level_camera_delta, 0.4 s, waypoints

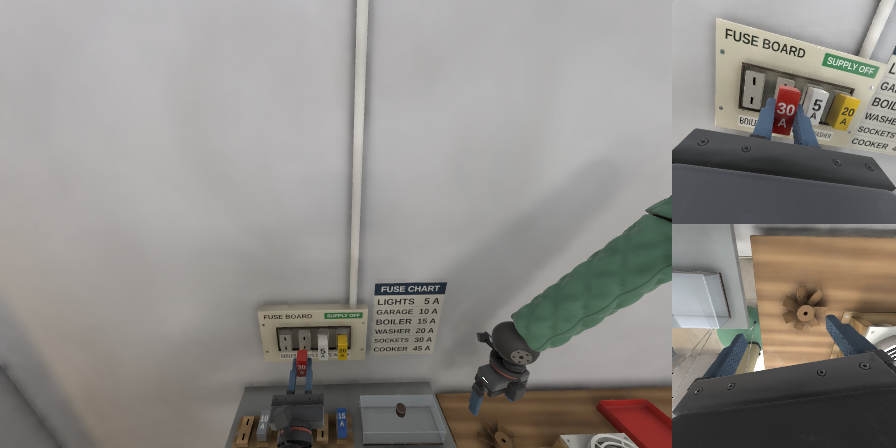R 409 644 386, 0 100 0, 96 0 27, 110. L -85 531 405, -3 -18 98, 100 0 3, 24. Camera 1668, 0 35 94, 100 0 0

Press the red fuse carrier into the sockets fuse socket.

R500500500 L500499506502500500476
